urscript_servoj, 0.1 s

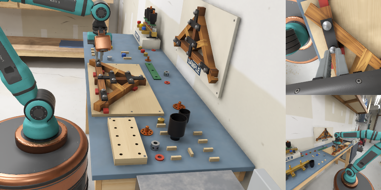R joints 12 -31 131 0 80 90, 334 -60 81, 1 0 -100, 98 -22 1, 11. Base. Camera -62 -1352 560, 41 80 -44, 91 -40 10
servoj([0.2144, -0.5462, 2.2854, -0.0001, 1.3959, 1.5737])
rq_move(230)
set_base([0.000, 0.000, 0.0000])

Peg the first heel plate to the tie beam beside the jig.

servoj([0.2146, -0.5721, 2.1922, -0.0005, 1.5153, 1.5735])
rq_move(149)
set_base([0.000, 0.000, -0.0001])
